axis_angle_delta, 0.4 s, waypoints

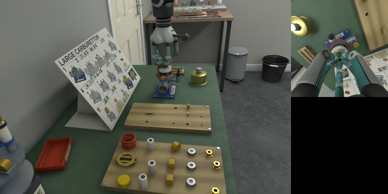R 655 -171 138, 0 0 -100, 91 41 0, 9, tips 0 -12 146, 13 -3 146, 7 11 146, -8 10 146, -11 -4 146. Base. Camera 297 615 492, 44 -74 -51, -88 -47 -7

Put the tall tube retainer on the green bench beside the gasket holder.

position: 0.0 0.1 0.3; rotation: 0.00 0.00 1.00 44.1; gripper: 0.0; thumb: 0.0 1.1 -0.6; index: -1.8 0.5 -1.1; middle: -0.9 -1.7 -1.1; ring: 1.0 -1.3 -1.0; little: 1.6 0.8 -1.2
base: 0.0 0.0 0.0
